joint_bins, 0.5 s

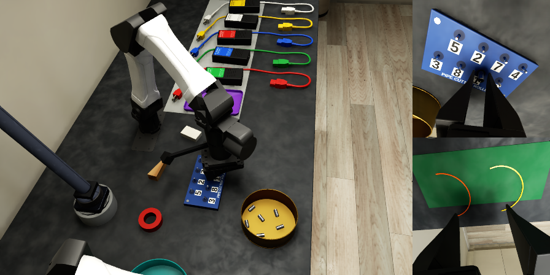R joints 1 24 76 80 90 -3, 395 -297 119, 0 1 -100, -6 100 1, 75. L joints 35 10 114 53 93 47, 278 119 30, 7 1 -100, -21 98 0, 21. Camera 422 -390 788, -17 63 -75, 98 16 -9

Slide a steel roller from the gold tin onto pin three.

128 128 128 128 128 128 255 139 150 54 164 153 150 71
